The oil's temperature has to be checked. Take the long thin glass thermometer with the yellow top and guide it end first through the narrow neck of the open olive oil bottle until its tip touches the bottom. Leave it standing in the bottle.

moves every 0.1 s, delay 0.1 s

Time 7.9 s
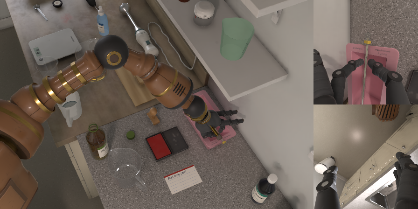C556 R431733206500600500534500594126t500425645i523574647m500574647r477574647e351646218 L563794415548587508420547463008t500513646i523400631m500488647r477400631e471686419

hold
L499498500
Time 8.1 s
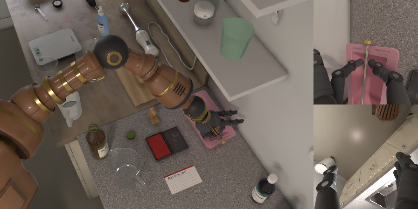C556 R432733206500600500534500594126t500425645i523574647m500574647r477574647e351646218 L563794415548588508420547463009t500514645i523401632m500488647r477401632e471687419

L495492499502499501500
L491484497505498502500
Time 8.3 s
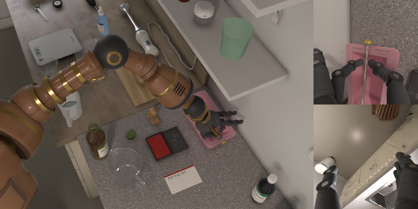C556 R432733206500600500534500594126t500425645i523574647m500574647r477574647e351646218 L562794415547588509420547462009t500514645i523404635m500488647r477404635e470685419

L487474497508496504500i500496497r500496497
L482467498510494505500
